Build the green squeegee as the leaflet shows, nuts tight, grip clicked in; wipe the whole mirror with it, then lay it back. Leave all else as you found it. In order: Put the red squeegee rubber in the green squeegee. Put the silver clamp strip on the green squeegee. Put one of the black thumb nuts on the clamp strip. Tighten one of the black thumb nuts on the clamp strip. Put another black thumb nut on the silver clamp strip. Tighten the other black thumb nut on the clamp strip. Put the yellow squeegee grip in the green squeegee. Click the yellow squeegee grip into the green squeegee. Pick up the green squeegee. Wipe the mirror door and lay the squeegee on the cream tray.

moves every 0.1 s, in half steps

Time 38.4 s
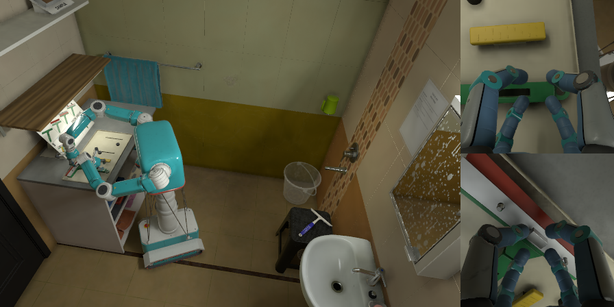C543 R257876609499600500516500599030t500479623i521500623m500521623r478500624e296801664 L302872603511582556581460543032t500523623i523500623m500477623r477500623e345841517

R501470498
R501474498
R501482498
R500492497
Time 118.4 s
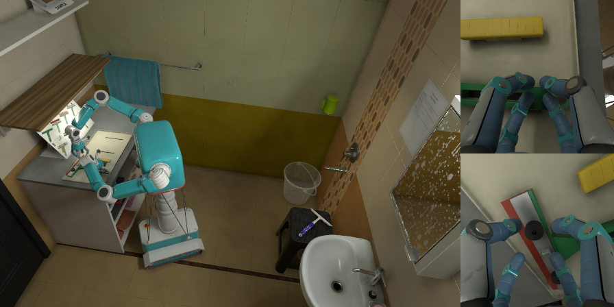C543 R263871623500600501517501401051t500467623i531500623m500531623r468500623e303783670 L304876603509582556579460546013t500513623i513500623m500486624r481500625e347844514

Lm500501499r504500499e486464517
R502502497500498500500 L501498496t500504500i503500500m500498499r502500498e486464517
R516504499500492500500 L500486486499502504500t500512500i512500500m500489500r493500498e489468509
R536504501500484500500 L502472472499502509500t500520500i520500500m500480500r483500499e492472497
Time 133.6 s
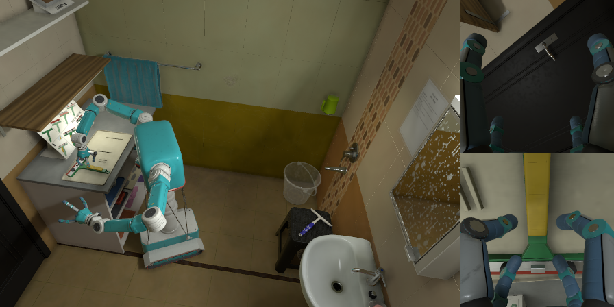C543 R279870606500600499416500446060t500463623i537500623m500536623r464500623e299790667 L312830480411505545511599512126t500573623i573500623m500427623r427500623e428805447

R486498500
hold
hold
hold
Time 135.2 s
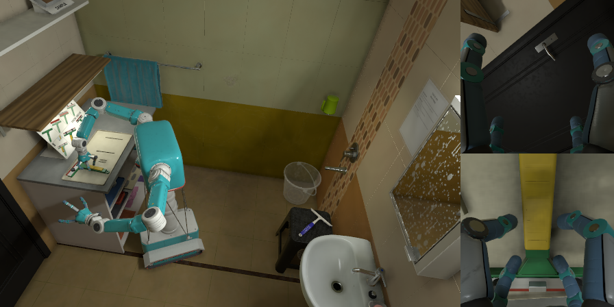C543 R278880606501600500416501446060t500463623i537500623m500537623r463500623e297796666 L312830480411505545511599512126t500573623i573500623m500427623r427500623e428805447

R500522497
R500514497
hold
hold
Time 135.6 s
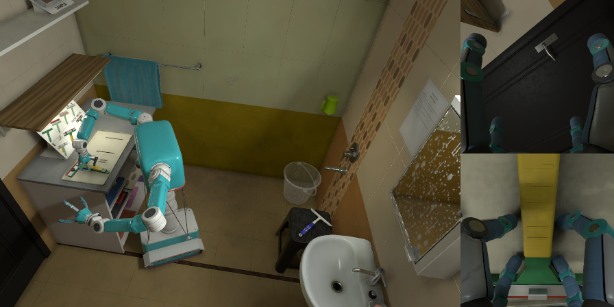C543 R278883606501600500416500446060t500463623i537500623m500537623r463500623e297797665 L312830480411505545511599512126t500573623i573500623m500427623r427500623e428805447

Rt500504500i495500500m500495500r504500500
Rt500512500i487500500m500488500r511500500
Rm500488500r511500500
Rt500503499i494500498m500494498r505500499
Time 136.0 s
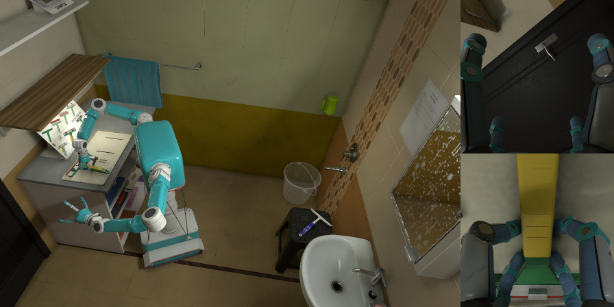C543 R278882606501600500416500446044t500472623i529500624m500529624r471500623e297797665 L312830480411505545511599512126t500573623i573500623m500427623r427500623e428805447

Rt500512495i480500491m500479491r519500492
Rt500524487i465500478m500464478r534500480
Rt500531481i459500470m500459470r541500471
Ri460500471m500459470
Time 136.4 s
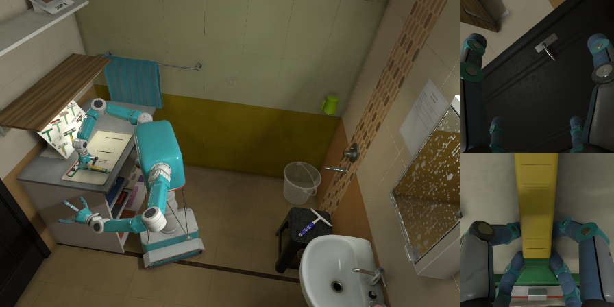C543 R278883606501600500416501446038t500474621i525500622m500526622r474500622e297797665 L312830480411505545511599512126t500573623i573500623m500427623r427500623e428805447

hold
Rt500528483r540500471
hold
R500500497
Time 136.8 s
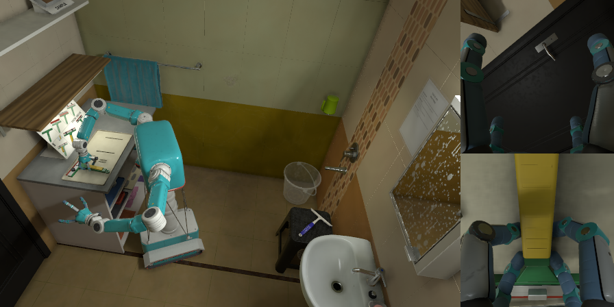C543 R278883606501600499416500446038t500474621i525500622m500526622r474500622e297797666 L312830480411505545511599512126t500573623i573500623m500427623r427500623e428805447

R500488497
R498472496
R499458494
R501452496e512476528
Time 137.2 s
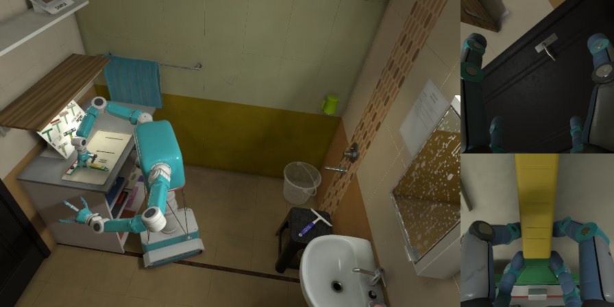C543 R278876606501600500416501446038t500474621i525500622m500526622r474500622e298795666 L312830480411505545511599512126t500573623i573500623m500427623r427500623e428805447

R508454496e513472526
R513458495502496501500
R527462492500492500500
R541466490500490500500
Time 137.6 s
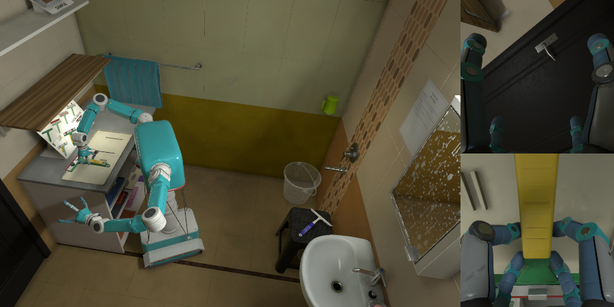C543 R283867605501600500418500442038t500474621i525500622m500526622r474500622e300788668 L312830480411505545511599512126t500573623i573500623m500427623r427500623e428805447

R561466487500486500500
R575468484500482500500
R572474485500482500500
R559478486500486500500
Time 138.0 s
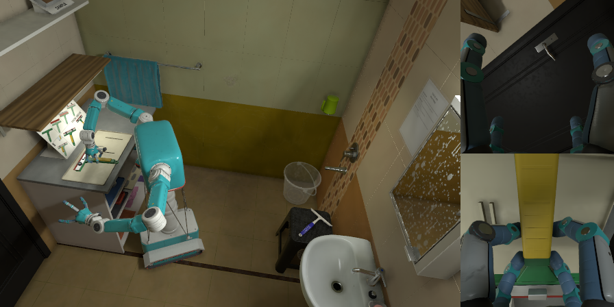C543 R298860603500600500426500433038t500474621i525500622m500526622r474500622e302783668 L312830480411504545511599512126t500573623i573500623m500427623r427500623e428805447

R541486490500490500500e512486521
R526490491500492500500
R513496495
hold
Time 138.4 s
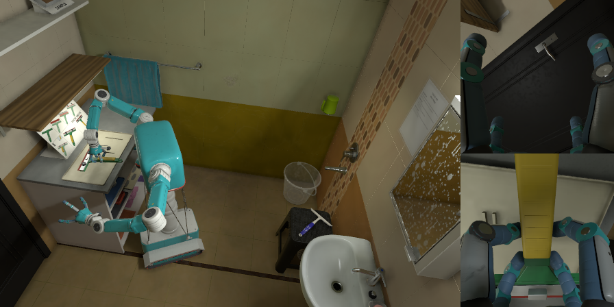C543 R303858603500600500429500430038t500474621i525500622m500526622r474500622e303781667 L312830480411505545511599512126t500573623i573500623m500427623r427500623e428805447

hold
hold
hold
hold
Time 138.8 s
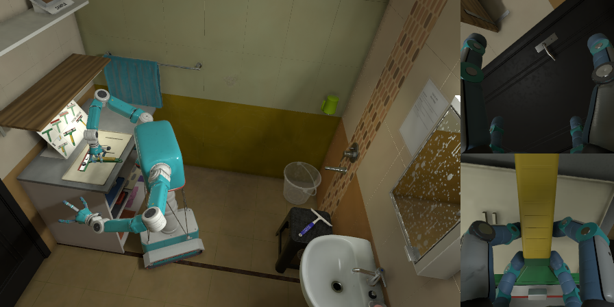C543 R303858603500600500429500430038t500474621i525500622m500526622r474500622e303781667 L312830480411505545511599512126t500573623i573500623m500427623r427500623e428805447

R497500493
hold
hold
hold
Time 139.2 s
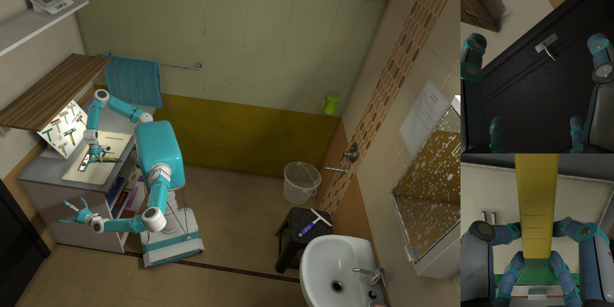C543 R303858602500600500429500430038t500474621i525500622m500526622r474500622e303781667 L312830480411505545511599512126t500573623i573500623m500427623r427500623e428805447

hold
B498500506
Ri460499472m500459469r540499470 B495500518
B492500533
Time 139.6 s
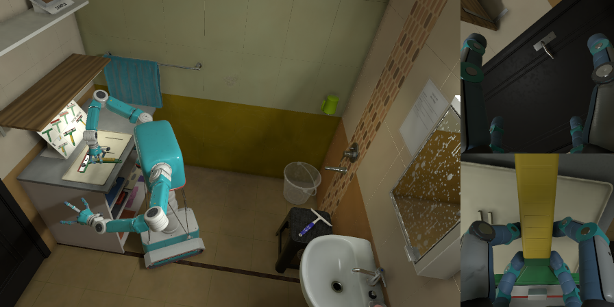C543 R303858600501600500431500428038t500474621i525500622m500526622r474500622e303781666 L316831478410505543511599512126t500573623i573500623m500427623r427500623e432805448

L506500495 B489501545
B487502554
R501500496 L502502494 B485503566
B484505577
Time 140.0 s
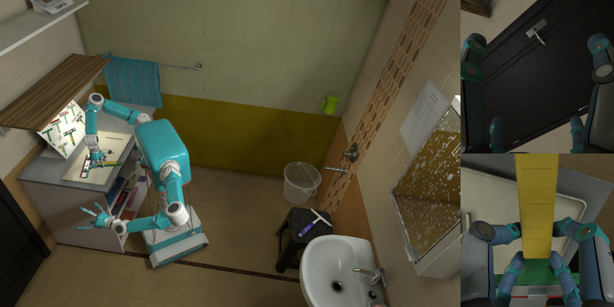C543 R307858591501600500440500420038t500474621i525500622m500526622r474500622e299781655 L335830472405505532509599513126t500573623i573500623m500427623r427500623e455805457

L502502494500498500500 B483507585
L499498502 B482509592
R490498515 B482511600
R490500515i460499472r540499470 B482512601
